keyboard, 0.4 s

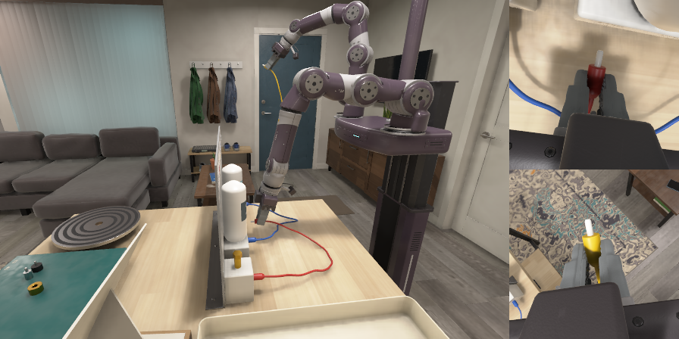R 77 -91 1421, -60 75 29, 43 0 90, 15. L 19 471 799, -24 97 9, -12 -12 99, 15. Base. Camera 540, 0 33 95, 100 1 0

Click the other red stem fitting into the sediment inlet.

R> x15 L> a5 f10 w1 x15
